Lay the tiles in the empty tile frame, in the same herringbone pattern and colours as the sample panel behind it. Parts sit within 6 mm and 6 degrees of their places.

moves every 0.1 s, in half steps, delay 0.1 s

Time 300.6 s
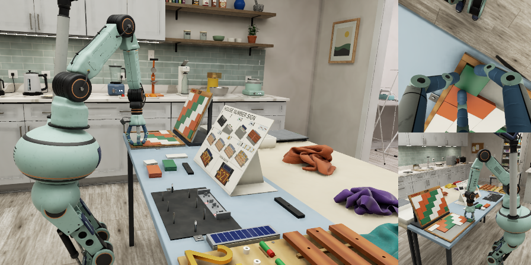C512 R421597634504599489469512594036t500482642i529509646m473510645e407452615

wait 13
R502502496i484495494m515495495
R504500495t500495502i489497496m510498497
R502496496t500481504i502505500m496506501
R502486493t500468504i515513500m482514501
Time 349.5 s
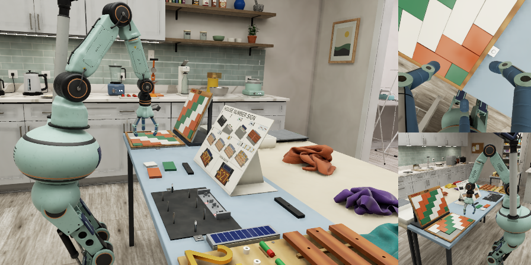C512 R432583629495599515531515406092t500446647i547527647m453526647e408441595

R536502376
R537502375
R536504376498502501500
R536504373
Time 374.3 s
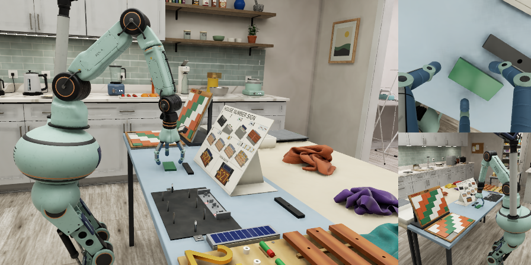C512 R469598565496599515523516404082t500452647i543525647m457525647e436456563

R502512499t500512500i490494500m510494500
Rt500513500i489494500m511494500
R501502502t500513500i489494500m511494500
Rt500513500i489493500m511494500
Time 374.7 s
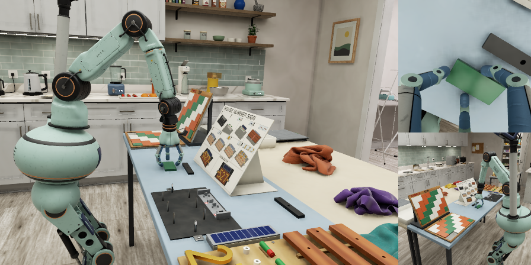C512 R469600565497599515523515404052t500468647i530518647m470518647e437457563

R500500500t500506500i492495500m500500499
Rt500506499i500500499m499501499
Rt500503498i493497497m507497497
Rt500504497i491496496m511495497
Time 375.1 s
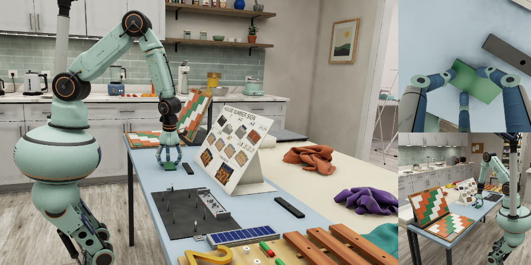C512 R469600565497599515523515404043t500477646i528515647m470516646e437457563

Rt500503499
Rt500503499i490496497m511495497
Ri489497496m512496497
Rt500502499i487496496m513496497
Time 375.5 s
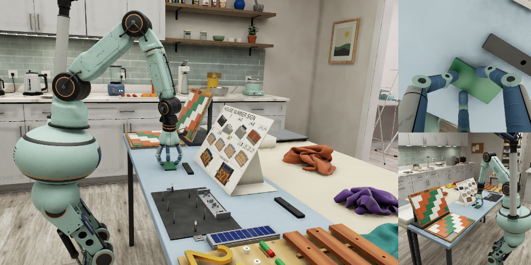C512 R469600565497599515523515404038t500481644i528512646m472513646e437457563

Rt500503499i486496496m514496496
Rt500503499i485496495m515495495
Rt500503499i484495495m516495495
Rt500503499i483495494m517495494
R500494500i482495493m518495493
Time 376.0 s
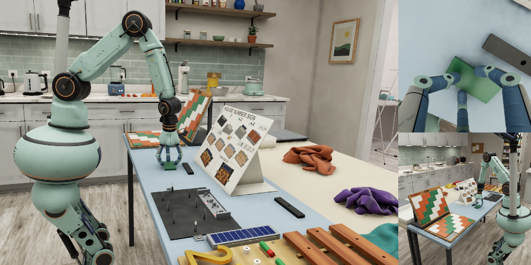C512 R469600565497599515523515404034t500485643i528510646m472510646e437457563

R498488501t500502499
R493470513i481496493
R483450531
R470440559
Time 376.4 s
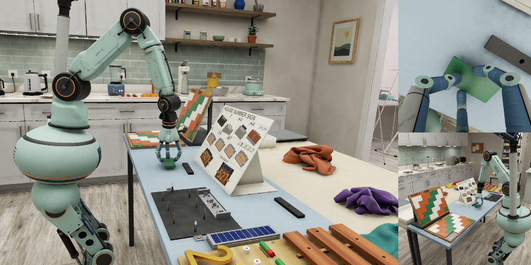C512 R467593568497599515523515404033t500486642i528509646m472509646e432452566

R455440588501498502500
R444454607
R442476611501498502500
R442490614
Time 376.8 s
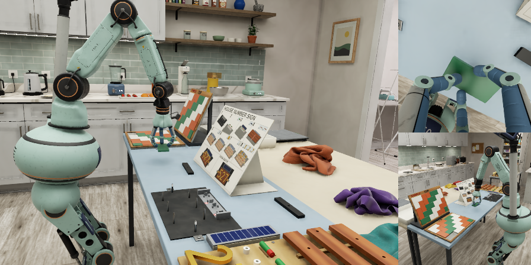C512 R456584590497599514524515404033t500486642i528509646m472509646e420443576

R440496615503498500500
R442498614
R441500617501498502500
R440500615501496502500
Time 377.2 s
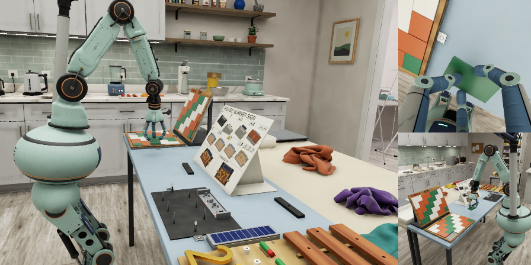C512 R443583615496599514525515404032t500486642i528509646m472509646e413442588

R443500613
R441500617
R442498614501498502500
R441498617
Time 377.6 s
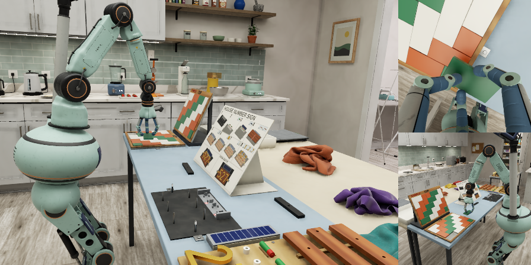C512 R430583640496599514527515405032t500486642i528509646m472509646e407443600

R443500615503498500500
R442500614503498500500
R441498617501498502500
R441500617501498502500
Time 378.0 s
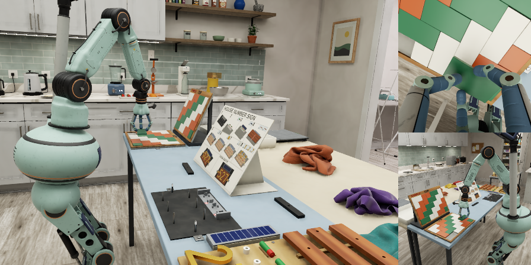C512 R418583665496599514529515405032t500486642i528509646m472509646e401447613

R442506614501498502500
R442518614501498502500
R442528614503498500500
R445534609503498500500
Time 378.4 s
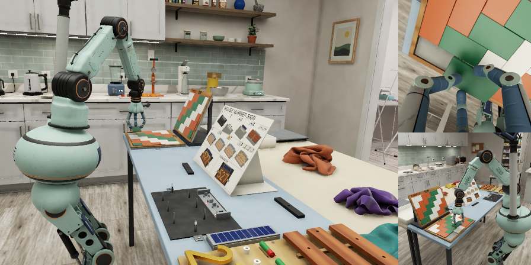C512 R405587690496599514530515406032t500486642i528509646m472509646e395456628

R452534595501498502500
R466526570501498502500
R481516540
R494506515
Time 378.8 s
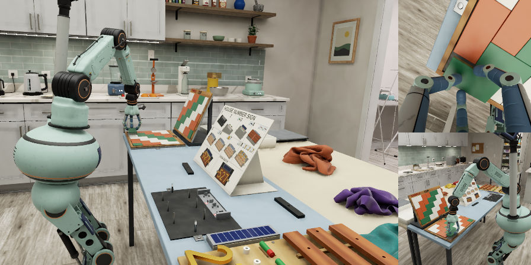C512 R397593705495599514531515406032t500486642i528509646m472509646e391466638

R500502503
hold
hold
hold
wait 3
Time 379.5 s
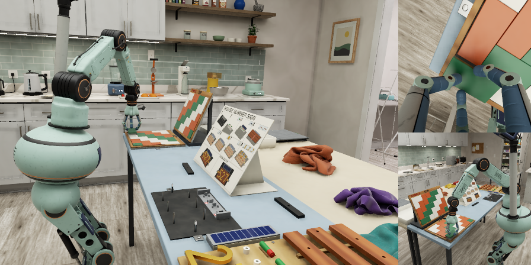C512 R397593706495599515531516406032t500486642i528509646m472509646e391466638

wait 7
R500504500498498497500
R500508500494496495500
R498512501495496496500
R498512501
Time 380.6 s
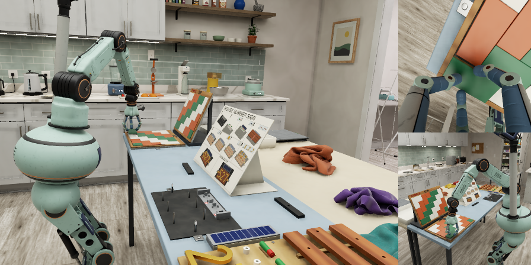C512 R397595706497599512534512407032t500486642i528509646m472509646e391468639

R500510500
R502510499
hold
R502502499
